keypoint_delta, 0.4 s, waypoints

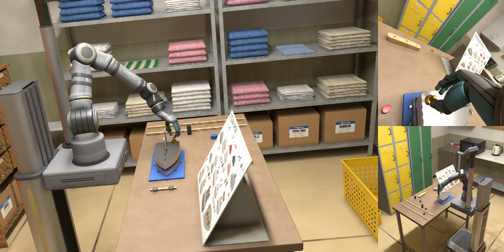R -126 622 1520, 5 100 1, 70 -3 -71, 21, tips 13 22 104, 20 57 106, 6 55 105. Base. Camera 728, -3 36 93, 100 9 0

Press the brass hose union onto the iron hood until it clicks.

R500500500494501507507501494t500495500i499503500m499505501 B501500500
